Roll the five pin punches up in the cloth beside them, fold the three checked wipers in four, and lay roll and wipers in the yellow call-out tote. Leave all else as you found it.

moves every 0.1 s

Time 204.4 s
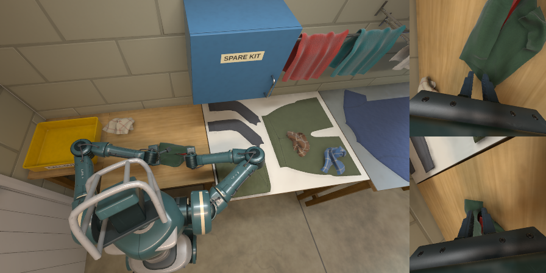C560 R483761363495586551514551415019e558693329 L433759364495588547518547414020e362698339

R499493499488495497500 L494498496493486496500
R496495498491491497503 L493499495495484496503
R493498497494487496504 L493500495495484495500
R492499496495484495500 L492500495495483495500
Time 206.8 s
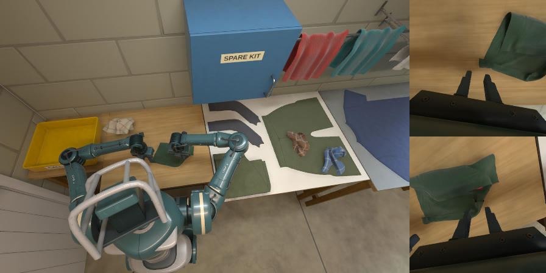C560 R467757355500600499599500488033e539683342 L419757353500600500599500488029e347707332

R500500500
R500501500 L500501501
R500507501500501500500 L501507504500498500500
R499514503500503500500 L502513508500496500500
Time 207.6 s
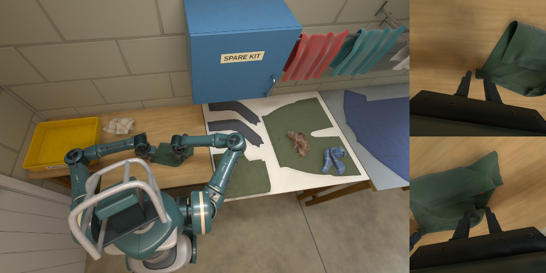C560 R467766357500600499598500483033e537687344 L421766358499600500600501497029e350711333

R499512502 L502513506501497500500
R500509501 L501509502
R500508500 L500507500
R500508500500500500494 L500507499500500500496
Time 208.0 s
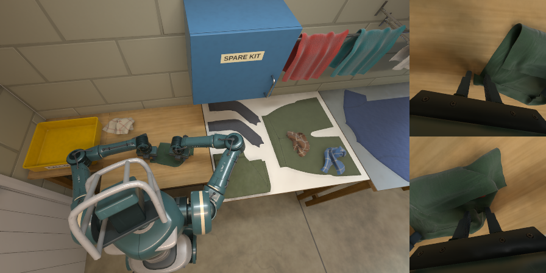C560 R467771358500600499598499481033e536689345 L421771359499600500600501499028e350713333

L501505500
R500501500500500500488 L502502500500500500495
L502500500
R500500499500500501492 L502499500500500500493
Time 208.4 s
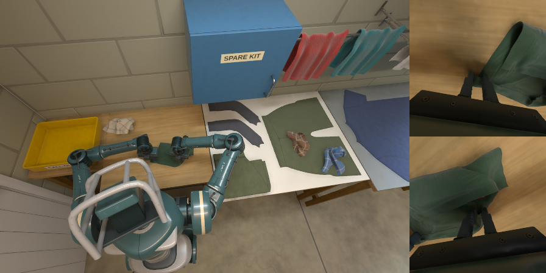C560 R467771358500600499598500481016e536690345 L422772359499600500600501499015e351714334

L502499501e502496502
R500500500500500500496e498497500 L503500501500500500496
L503500500
R500500500500500500495 L502500500500500500495
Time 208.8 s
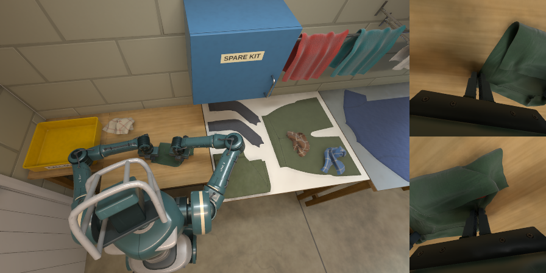C560 R467771358500600499598500481004e536689345 L423771359499600500600501499003e352713334

L502500500
hold
L501500500
hold
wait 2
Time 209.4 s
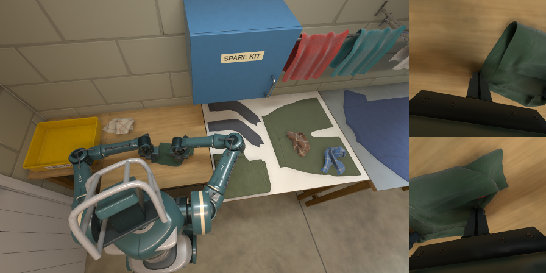C560 R467771358500600499598500481003e536689345 L424771359499600500600501499002e353713335

R502496497500499500500 L500497498
R505492494500497500500 L500493497
R506490492500497500500 L499491496
R505490492500497500500 L499491496
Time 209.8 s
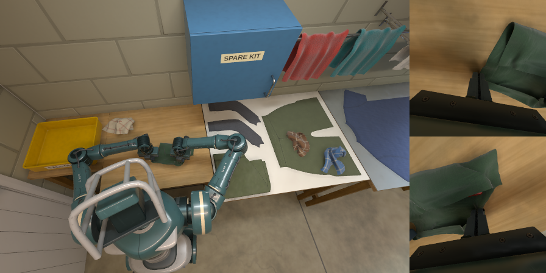C560 R469768355500600500599500485003e538688343 L424769358499600500600501499002e352712335

R505490492500497499500 L499492497
R505491492500497499500 L500493497
R503494495 L500495497
hold
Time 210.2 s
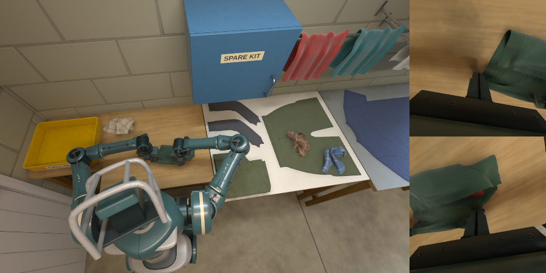C560 R470765352500600500599500488003e541686341 L424766357500600500600500499002e352711335

hold
R501500500
hold
hold
R500491492500507500500 L501494499500507500500
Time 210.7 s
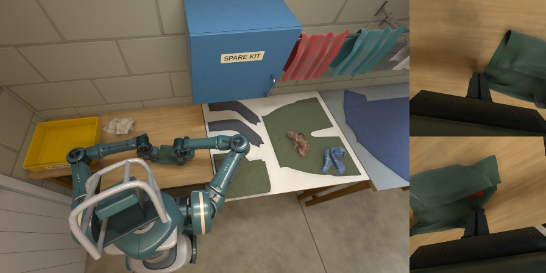C560 R470765352500600500599500488003e541686341 L424766357500600500600500499002e352711334

R501483484500515500500 L502487499500513500500
R503480485500518500500 L503483500500509500500
R504481490499518500500 L504483501
R506481498499518500500e506488492 L505484504
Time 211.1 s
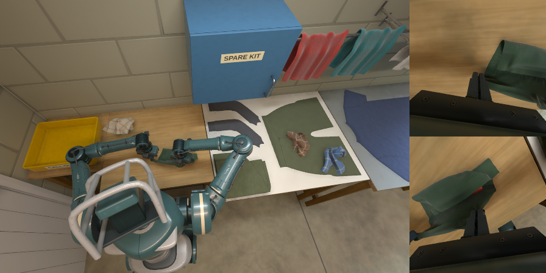C560 R471757347500600500593500464003e543682339 L425759357500600500599500487002e353708335

R507482504500519500500 L506485508
R507483511500519500500 L506485511
R507484516500518499500 L506487514
R508485520500518499500 L507489517
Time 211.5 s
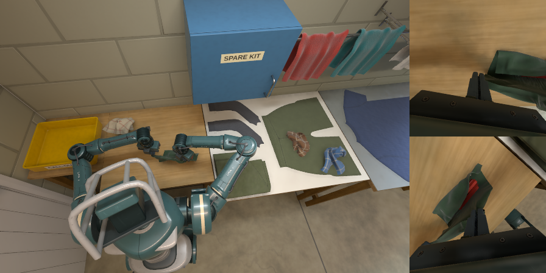C560 R474750350500600499581500442003e546678336 L427754360500600500599500487002e356704337

R509487523500518500500 L507490519
R509491525500518500500 L507493520
R508494524500516500500 L506496520
R504497515500510500500 L503498513
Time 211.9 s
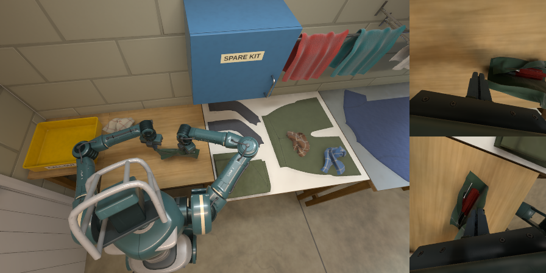C560 R478745362500600499560499420003e547678335 L431750370500600500599500487002e362703340

R501499505
hold
hold
hold
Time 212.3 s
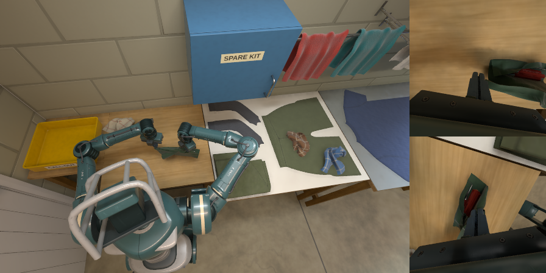C560 R478745363500600499558499419003e547678335 L431750371500600500599500487002e363702340

hold
hold
hold
R501500500
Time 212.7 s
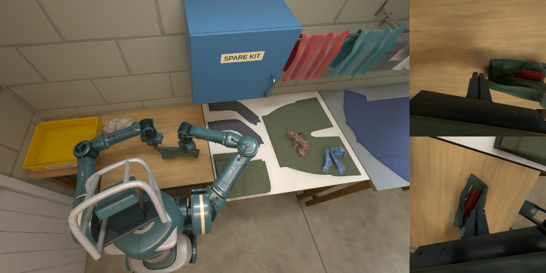C560 R478745363500600499558500419003e547678335 L431750371500600500599500487002e363702340

hold
R500501503500502499500 L501499502
R500503513500505499500e495498503 L503497509500497500500
R500507522500508500500e493500505 L505496516500495500500
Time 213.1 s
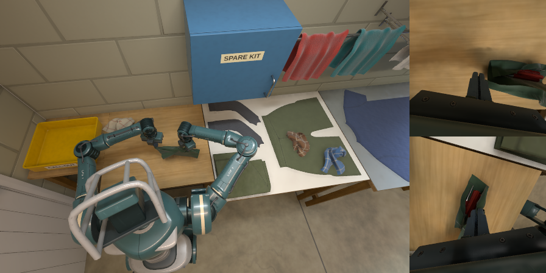C560 R478746365500600499555499417003e546678335 L431749373500600500599500489002e364702340

R501510526500509500500 L506499519
R501513526500509500500 L506503519500499500500
R501517524501509500500 L506509519
R502520522501510500500 L505515518e512503503
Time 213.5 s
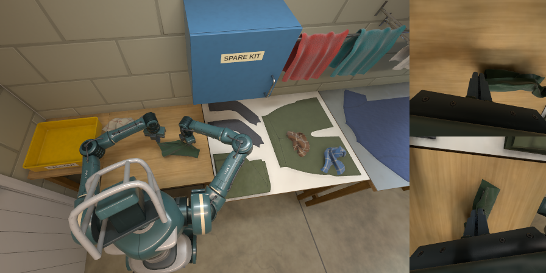C560 R479752376500600499543499410003e542681339 L434750381499600500600501492002e370703342

R503521519500509500500 L505519515
R503519515500508500500 L504518511
R501512508 L502512506
R500503502
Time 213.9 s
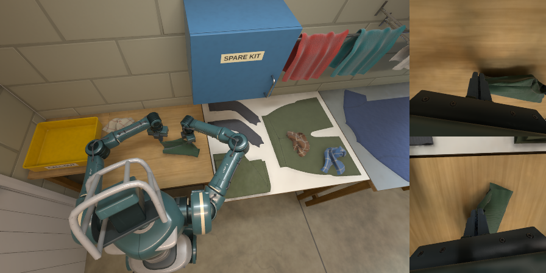C560 R480759383500600499533499406003e539685342 L436758386499600500600501492002e374705343

hold
hold
hold
R502504504500502500500 L500505504
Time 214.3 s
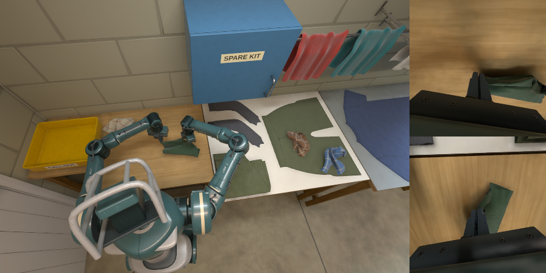C560 R480759383500600499533499406003e539685342 L436758386500600500600501492002e374705343

R504509507500504500500 L500510508
R504511509500505500500 L501514510
R503510509501505500500 L500514510
R503511507 L501514509
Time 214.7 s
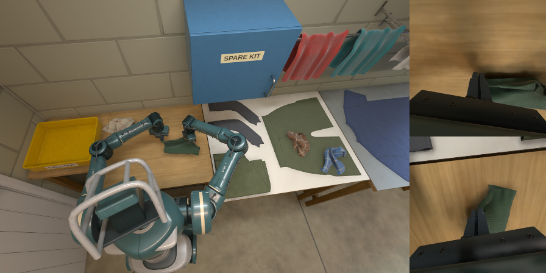C560 R481764386500600499527499404003e539687343 L436764390499600500600501492002e377708343

R503512506500501500500 L501515508
R503512507 L501515508
R503513506500500500517 L500514507500500499518
R502508504 L498508504
